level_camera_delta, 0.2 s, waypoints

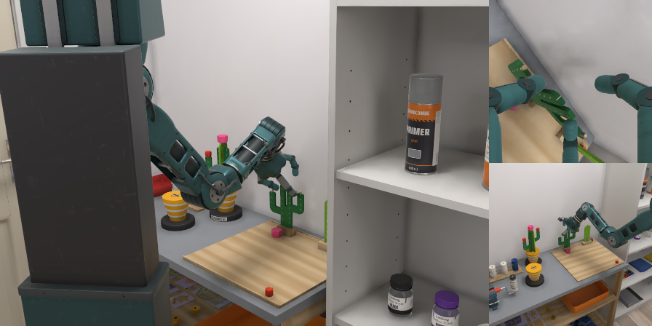R 109 557 1564, 50 73 47, 86 -34 -39, 64, tips 0 -41 152, 34 20 152, -35 20 152. Base. Camera 724, -1 30 95, 100 3 0

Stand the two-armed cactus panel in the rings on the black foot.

R499500499500500500501t500500500i500500500m500500500 B500500500
